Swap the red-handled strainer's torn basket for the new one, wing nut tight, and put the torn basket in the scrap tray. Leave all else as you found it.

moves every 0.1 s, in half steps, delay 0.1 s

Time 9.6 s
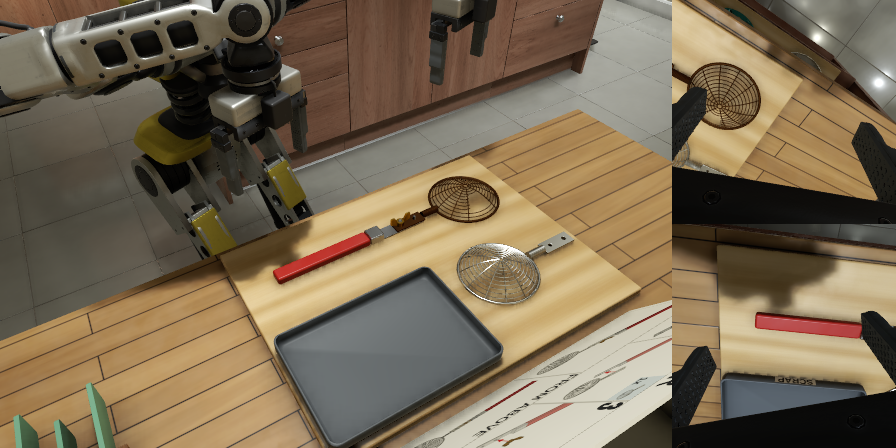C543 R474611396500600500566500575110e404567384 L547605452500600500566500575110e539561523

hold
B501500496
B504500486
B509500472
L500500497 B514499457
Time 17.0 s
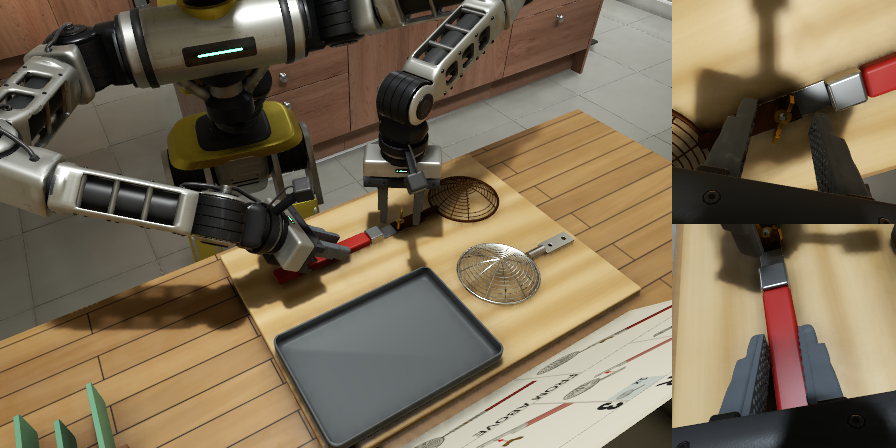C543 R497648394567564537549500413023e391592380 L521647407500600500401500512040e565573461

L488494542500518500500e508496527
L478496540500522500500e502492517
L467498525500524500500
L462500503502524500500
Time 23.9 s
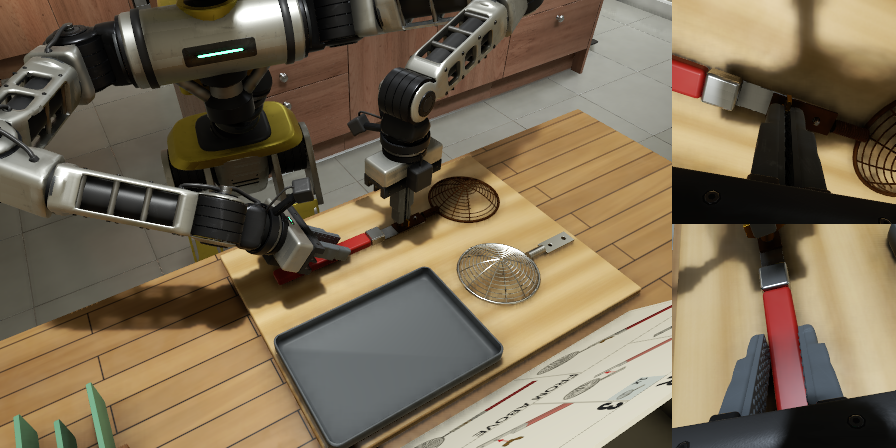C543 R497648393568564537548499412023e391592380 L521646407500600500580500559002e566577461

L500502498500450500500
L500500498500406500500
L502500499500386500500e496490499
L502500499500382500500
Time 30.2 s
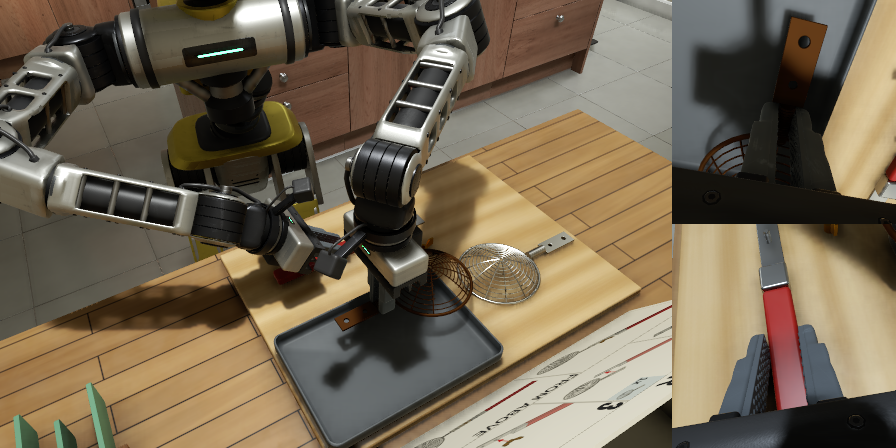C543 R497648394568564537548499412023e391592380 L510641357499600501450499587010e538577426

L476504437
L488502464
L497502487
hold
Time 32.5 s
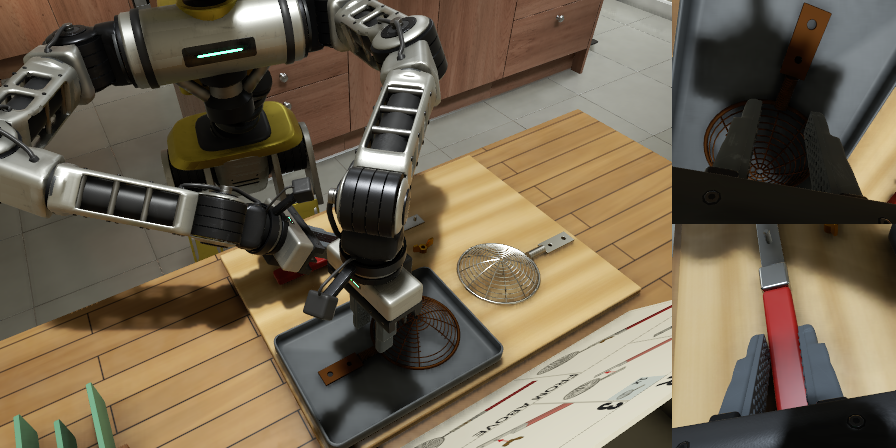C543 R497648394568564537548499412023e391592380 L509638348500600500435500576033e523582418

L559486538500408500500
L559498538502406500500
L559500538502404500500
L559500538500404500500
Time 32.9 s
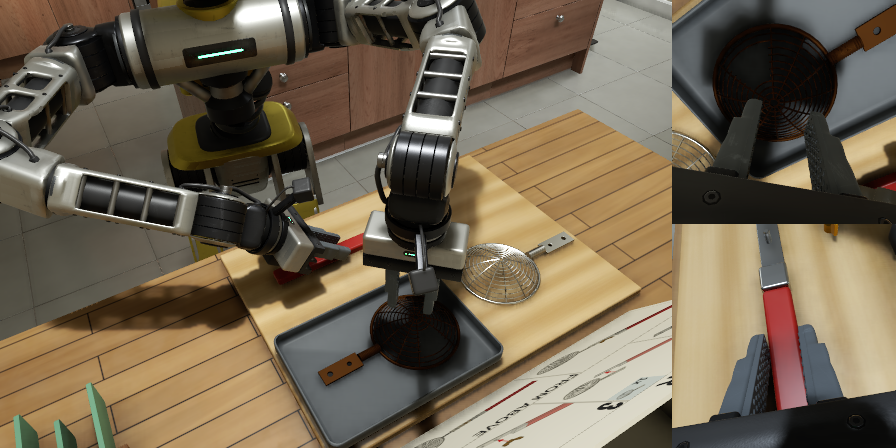C543 R497648394568564537548499412023e391592380 L521635356500600500402500518033e535575425

L559500538500406500500
L558502540502406500500
L557500538502406500500e534482539
L557500538500404498500e534484541
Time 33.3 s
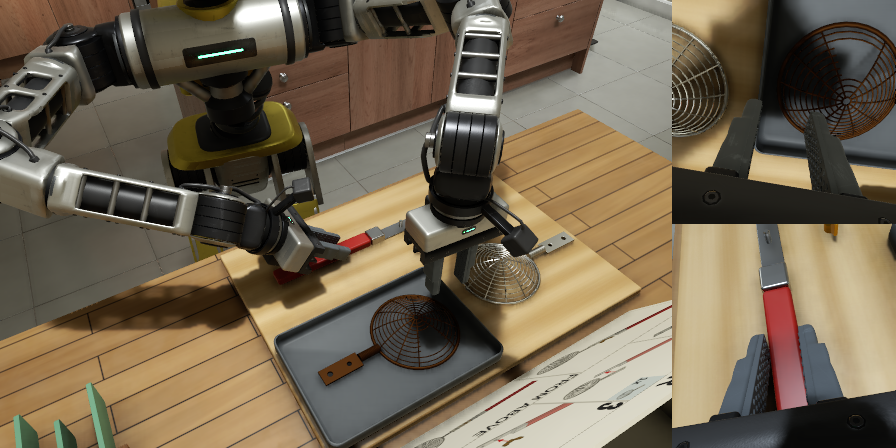C543 R497648394568564537548499412023e391592380 L534636365500600500413500450033e546572434

L559500538500404498500e537498542
L561502539500406500500
L561502539500406500500e537510542
L562502541500406500500e537510544
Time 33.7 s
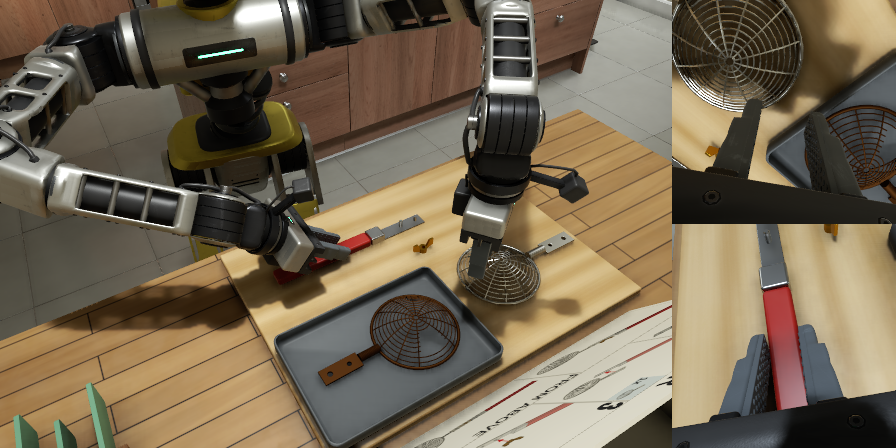C543 R497648394568564537548499412023e391592380 L548636374500600499474500403033e555571445

L566506544502408500500e536514548
L576512551502414500500e537520552
L582518554500426500500
L571520547500446500500
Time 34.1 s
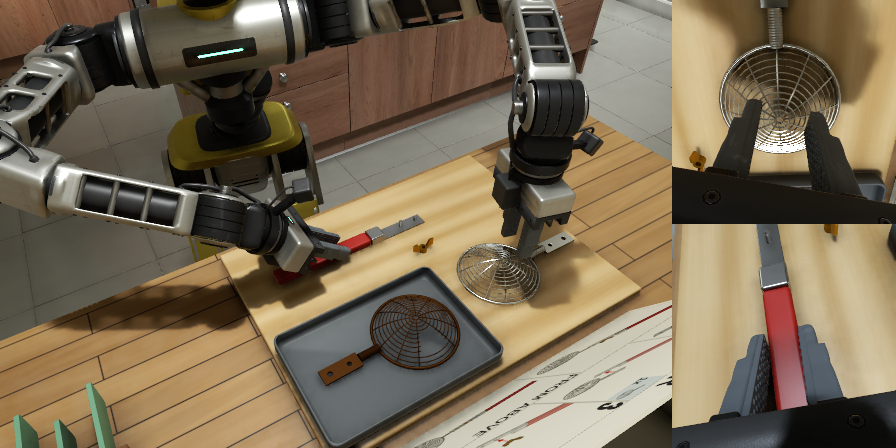C543 R497648394568564537548499412023e391592380 L561638383500600500530500405033e561574453

L551516535500468500500e521520532
L526510519502486500500e512520517
L511504507
L502500500500500498500
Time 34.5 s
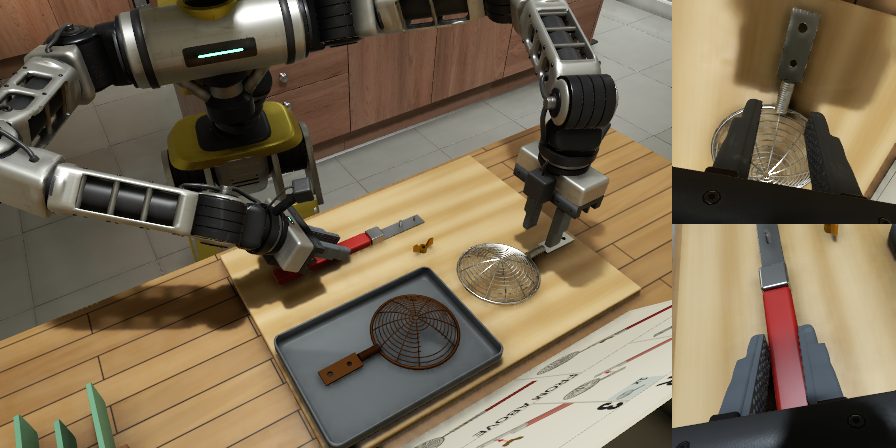C543 R497648394568564537548499412023e391592380 L571640390499600500550500413033e566578461

L500500498
hold
hold
hold
L502524500500502500495
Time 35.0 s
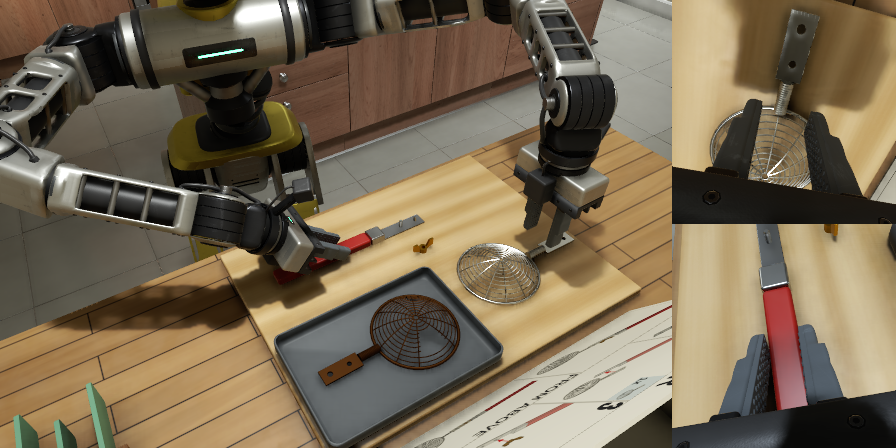C543 R497648394568564537548499412023e391592380 L571640389500600500550500413033e566578461

L505546503500504500500
L505546503
L502532500
L500520500
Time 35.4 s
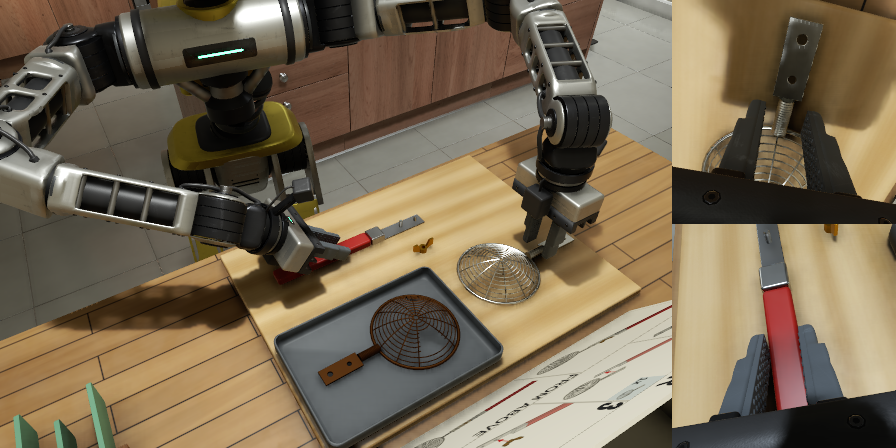C543 R497648394567564537548499412023e391592380 L572648390500600500548500412028e567581461

L500512500
hold
hold
L500500500500500502471
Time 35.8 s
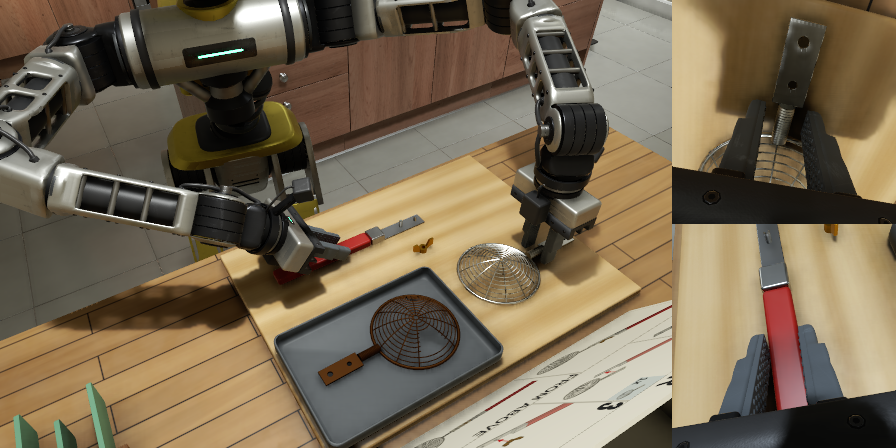C543 R497648394567564537548499412023e391592380 L572650390500600500548500412028e567582461

hold
hold
hold
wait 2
L498468500500504500500
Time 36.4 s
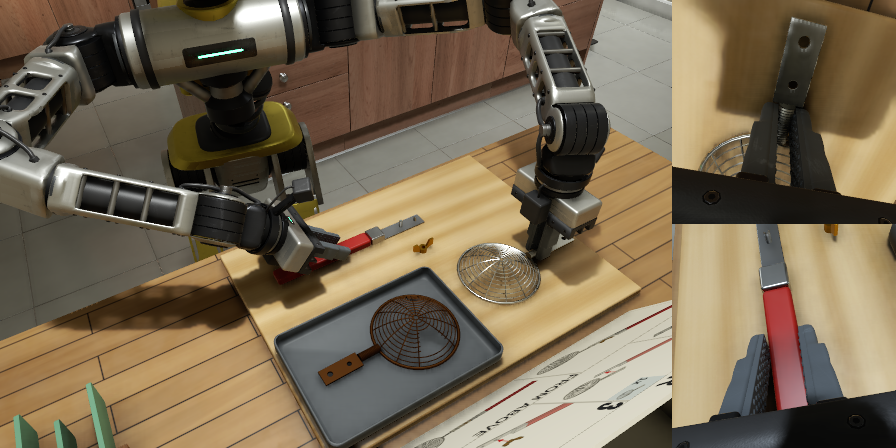C543 R497648394567564537548499412023e391592380 L572650390500600500548500412010e567582461

L496438501500512500500
L484436507500544500500
L472458514502578500500
L465480517500596500500
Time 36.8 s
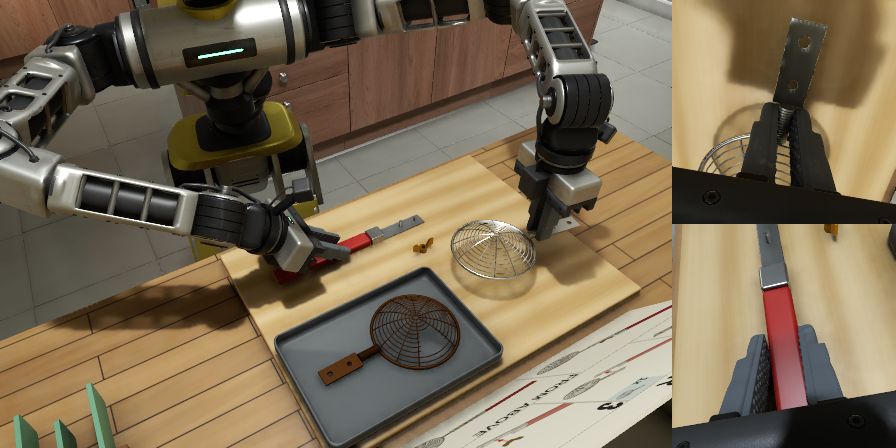C543 R497648394567564537548499412023e391592380 L568639391500600500518500402010e567579463

L466492515500598500500e505496515
L466500515500598500500e503496513
L463500516500598502500
L463502516500598502500
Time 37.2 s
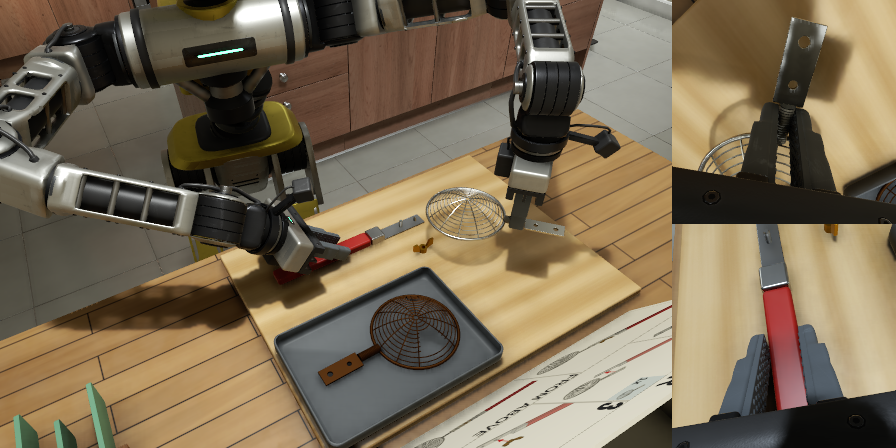C543 R497648394567564537548499412023e391592380 L562638394500600500456500410010e568578466

L464500514500598500500
L465500517500598500500
L465500517502598500500e503500507
L465502517502598500500e501498504
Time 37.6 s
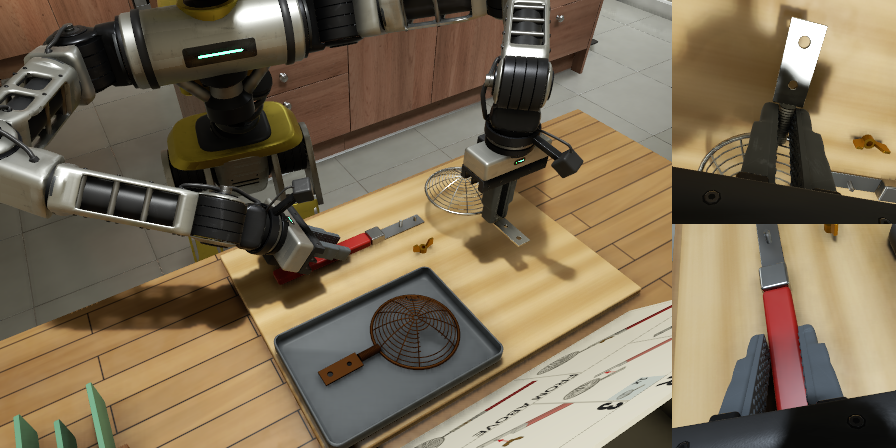C543 R497648394567564537548499412023e391592380 L553638398500600500404500470010e569580469

L464502514500598502500e501500504
L463502516500598502500
L461502518500598502500
L459508519502598500500
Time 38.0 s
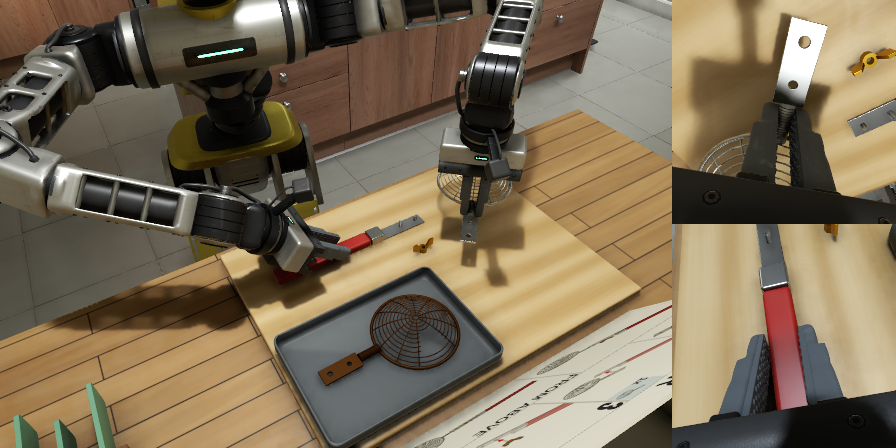C543 R497648394567564537548499412023e391592380 L546638401500600500406500533010e569580469

L454516520502594500500
L452524522500578500500e500504498
L456528521500556502500e500504498
L473518512500530502500e500504498
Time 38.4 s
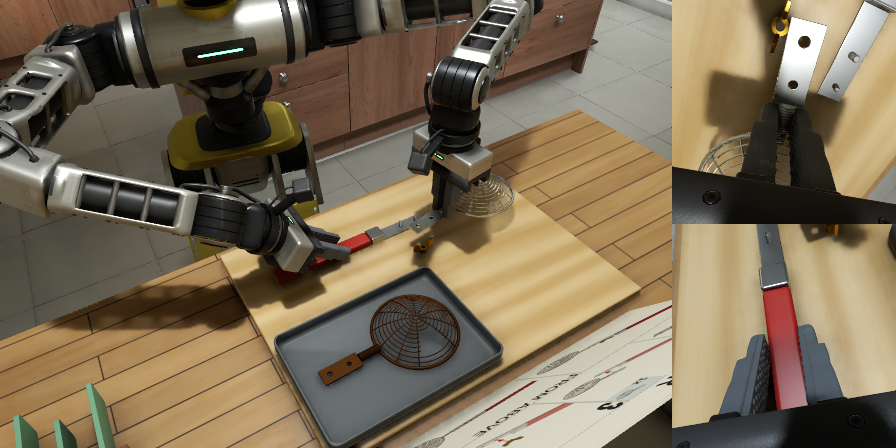C543 R497648394568564537548499412023e391592380 L535643406500600500446500584010e570582469

Le499500498
L500500500500502500500
hold
L500500500
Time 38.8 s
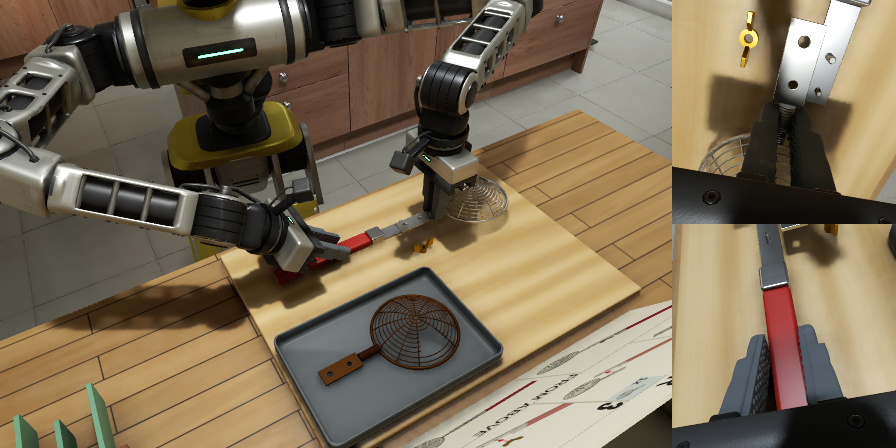C543 R497648394567564537548499412023e391592380 L534644407499600500451499587010e570582469

L500500502
L499502512500500498500
L497504522500502498500
L496506526
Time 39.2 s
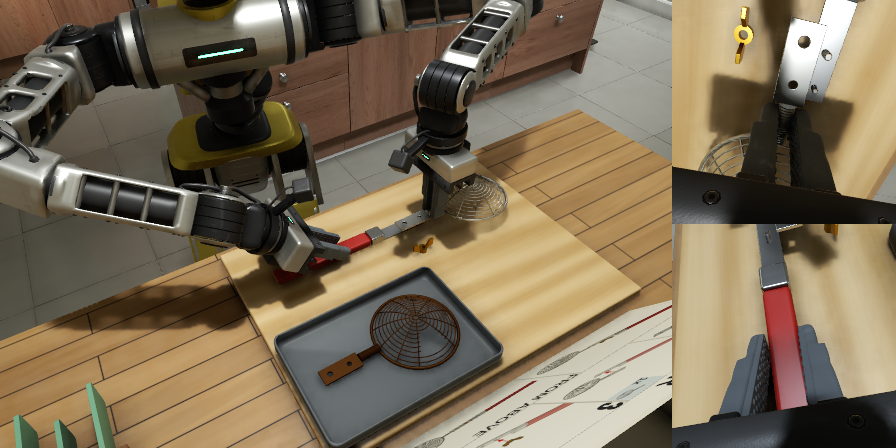C543 R497648394567564537548499412023e391592380 L534644408500600500451500587010e570582470

L496506524
L498508516
L500508508
L501512504
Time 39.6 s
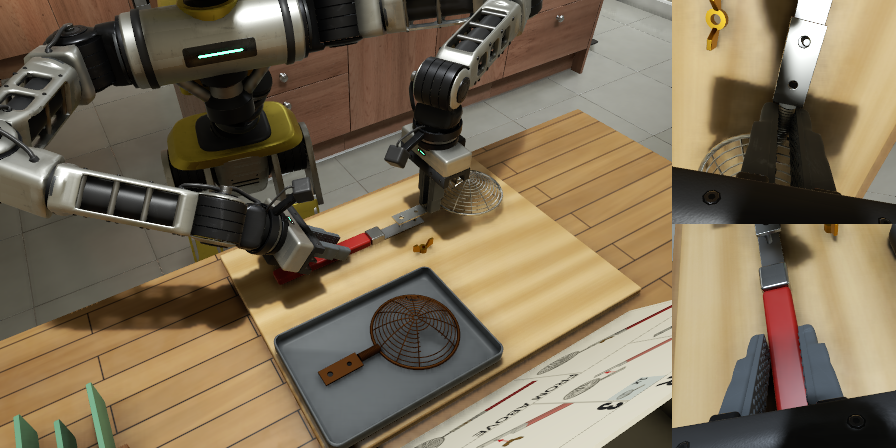C543 R497648394567564537548499412023e391592380 L533646413500600500451500587010e571583474

L500514502
L500516500
L500514498
L500512498
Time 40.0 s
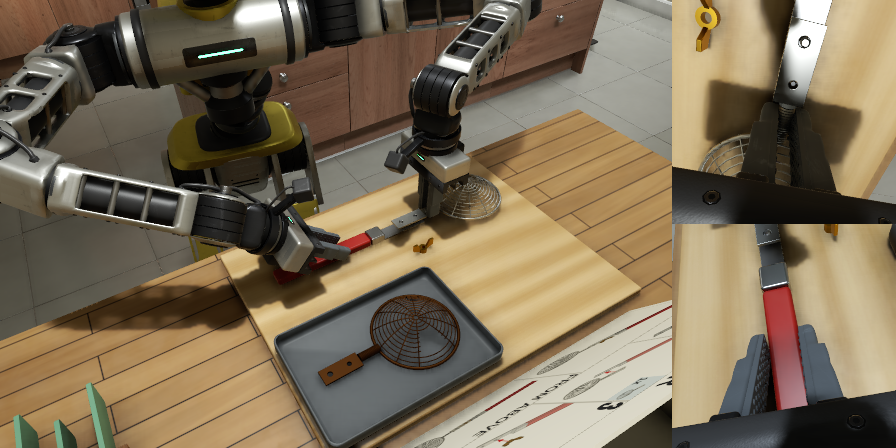C543 R497648394567564537548499412023e391592380 L533649413500600500451500587010e571584474

L500510500
L500506500
hold
hold
L500502500500502500518
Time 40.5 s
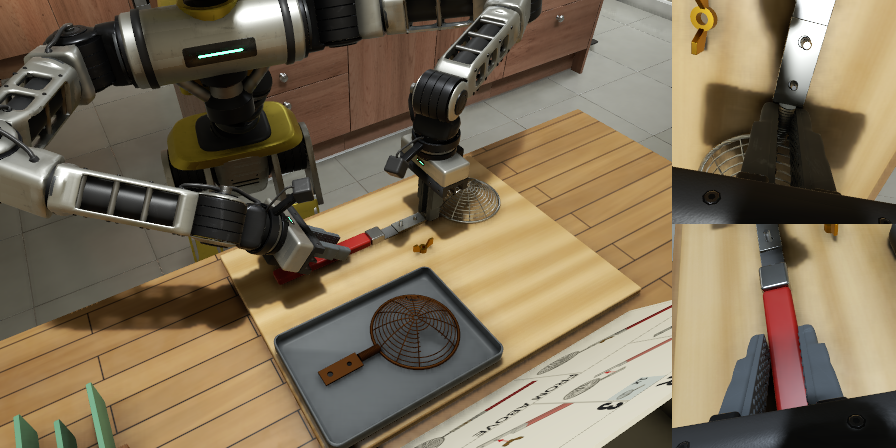C543 R497648394567564537548499412023e391592380 L533650413500600500451500587010e571585473

hold
L500502500500500500500
hold
L499482496
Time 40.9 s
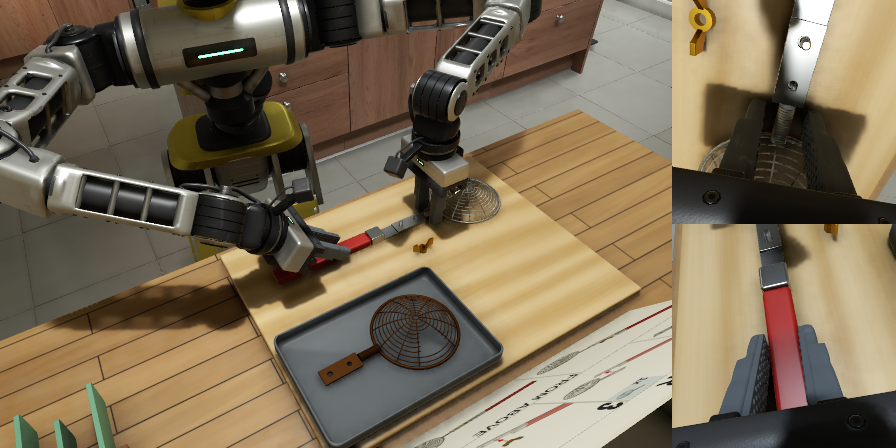C543 R497648394567564537548499412023e391592380 L533650413500600500452500588028e571585473

L498448491
L494440466
L483460424500498500500e475464430
L479486407
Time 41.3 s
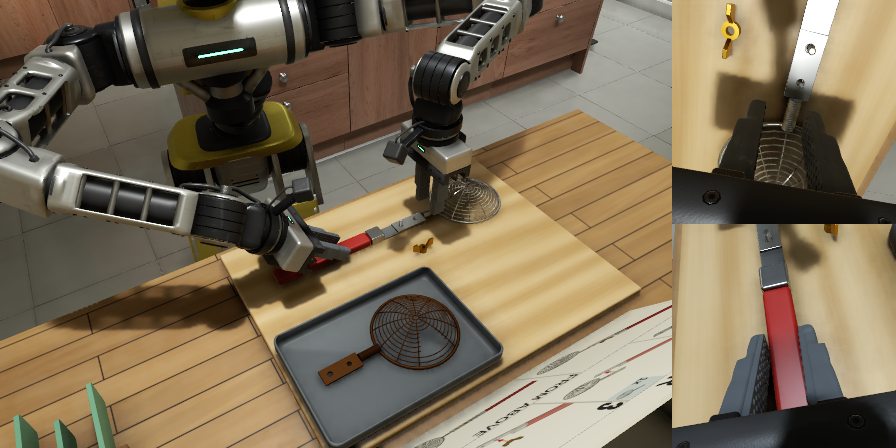C543 R497648394568564537548499412023e391592380 L532641408500600500452500587028e570582471

L482502420
L489510450500498500500
L495508478
hold
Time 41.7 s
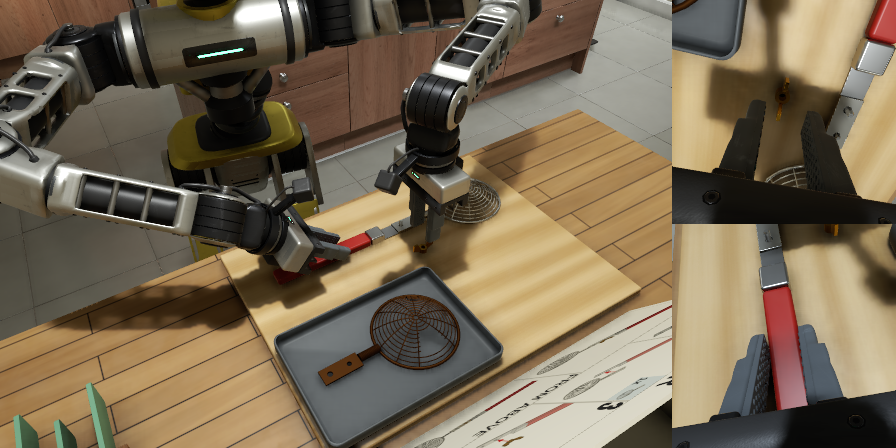C543 R497648394567564537548499412023e391592380 L529641393500600501450500587028e564578456

hold
L500500500
hold
L500510498
L500526498500502500500
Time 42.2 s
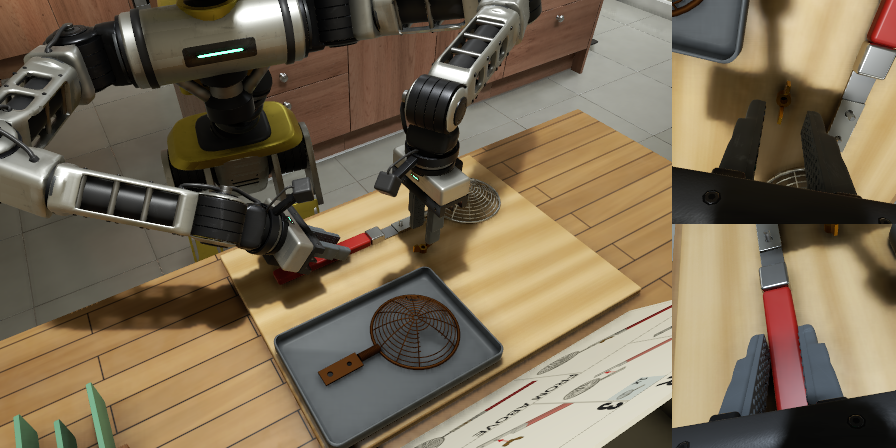C543 R497648394567564537548499412023e391592380 L529641393500600500450500587028e564578456

L500534500
L500528500
L500518500
L500510500
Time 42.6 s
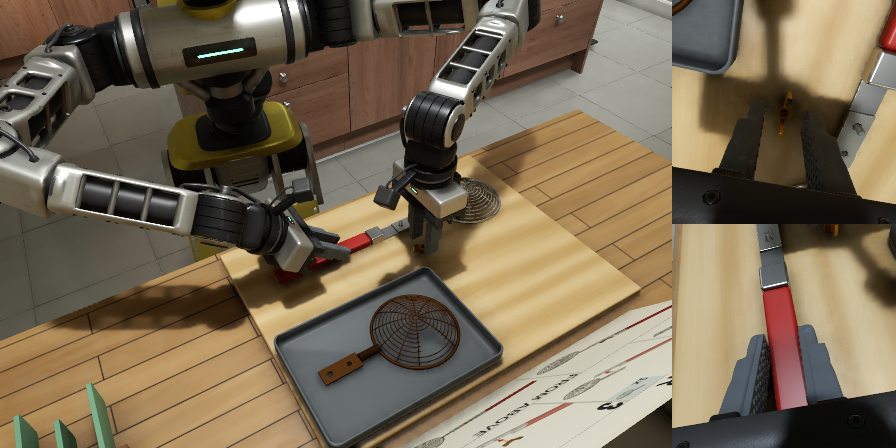C543 R497648394567564537548499412023e391592380 L529647393500600500451500587028e564581455

L500506500
hold
hold
L500500500500500500471
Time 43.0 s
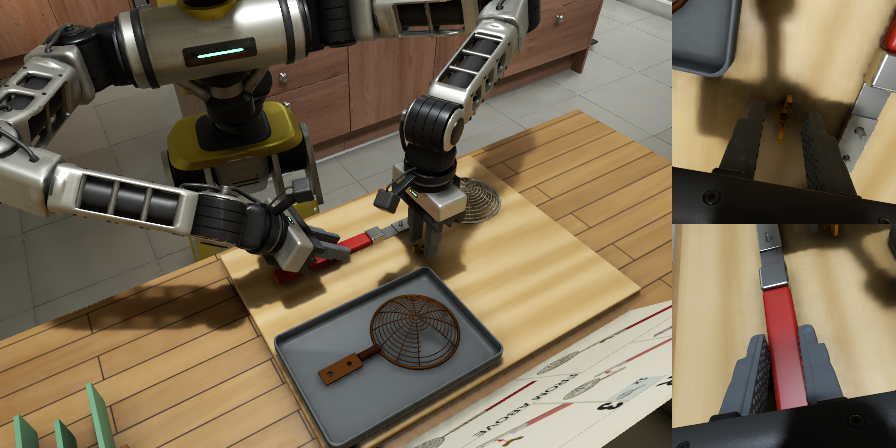C543 R497648394567564537548499412023e391592380 L529648393500600500451500587028e564581455

hold
hold
hold
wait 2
L500474502500502500500
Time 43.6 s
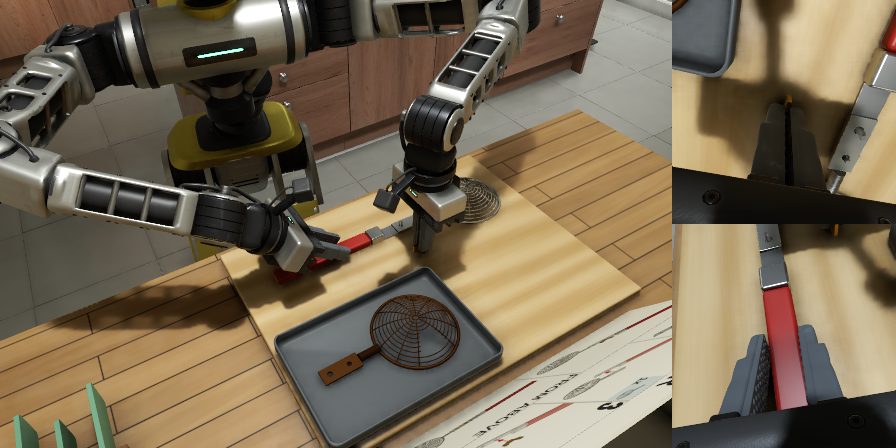C543 R497648394567564537548499412023e391592380 L529648393500600500451500587002e564581455

L498452510500506500500
L485458538500526500500
L475480564500544500500
L477500562500542500500e514498536
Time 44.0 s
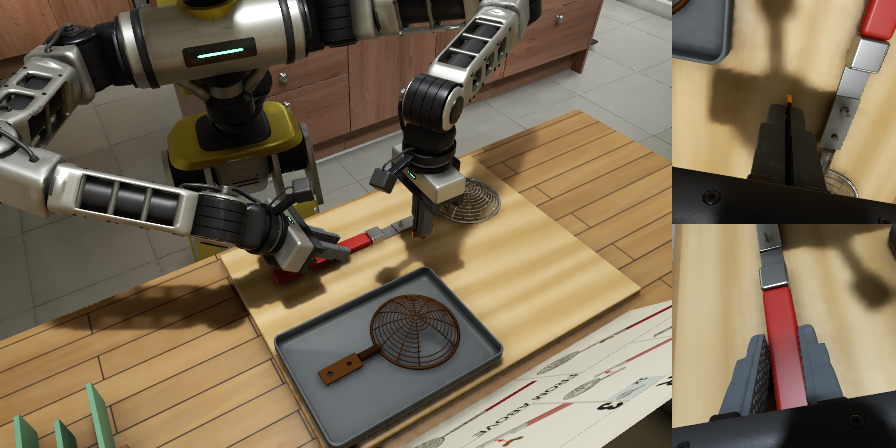C543 R497648394567564537548499412023e391592380 L526641399500600500463500593002e566579460

L483510545502528500500
L491510522502514500500
hold
L500502500
